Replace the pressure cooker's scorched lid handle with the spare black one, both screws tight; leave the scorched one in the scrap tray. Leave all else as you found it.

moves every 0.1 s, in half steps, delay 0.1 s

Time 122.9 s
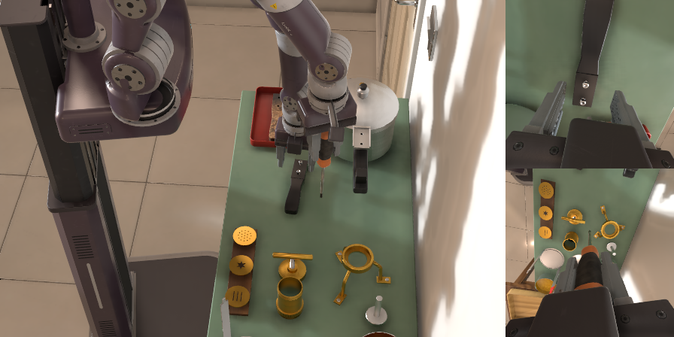C549 R528785511500600500596500529030e481677522 L518868573500600501402500522061e505742582

hold
L500498500
hold
hold
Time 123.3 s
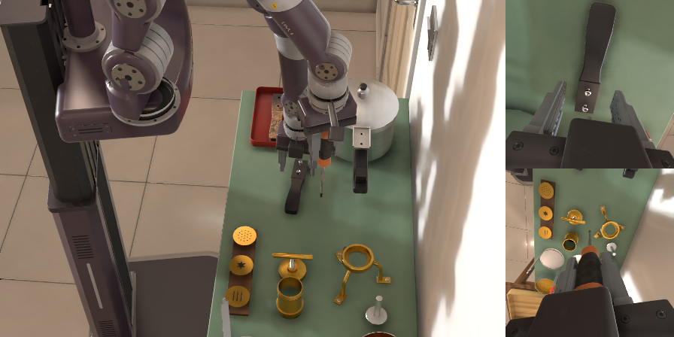C549 R528785511500600500596500529030e482677522 L519868571500600500402500522061e504742580

hold
L497520501500500500488
L497538501500498500485
L497542503
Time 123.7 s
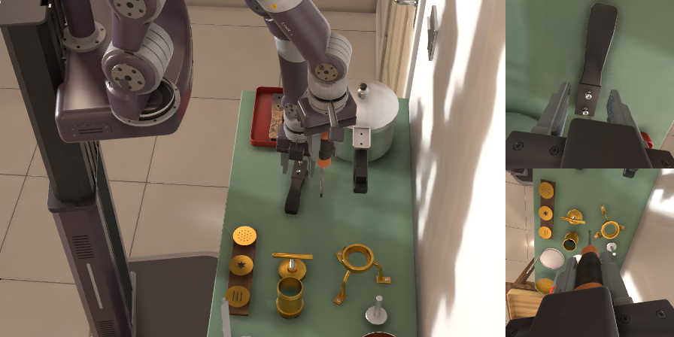C549 R528785511500600500596500529030e482677522 L519871570500600500402500522045e504744580

L499530502
L499516502
hold
hold
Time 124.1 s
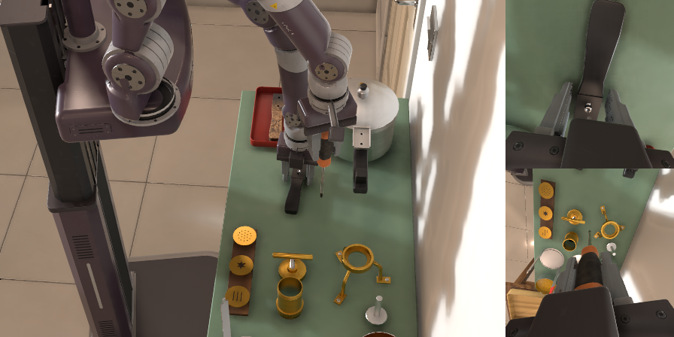C549 R528785511500600500596500529030e482677522 L519876570500600500402500521046e503751581

L497498503500500500460
L497498503500500500460
L497498501500500500465
hold
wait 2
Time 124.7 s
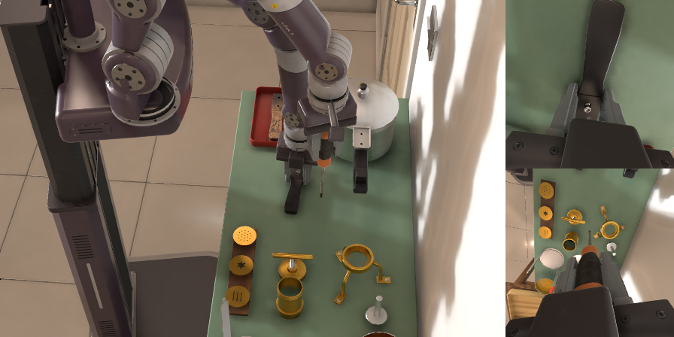C549 R528785511500600500596500529030e482677522 L519876570500600500402499521032e503751581

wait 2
L499474502
L499446502
L502418501
L502400501500500500500
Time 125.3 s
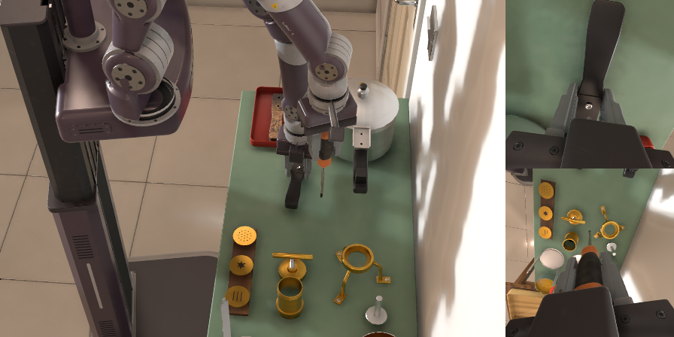C549 R528785511500600500596500529030e482677522 L519869570500600500402500521032e504746580

L506386501
L511382500502498501500
L521380496501496503500
L535388493499496502500
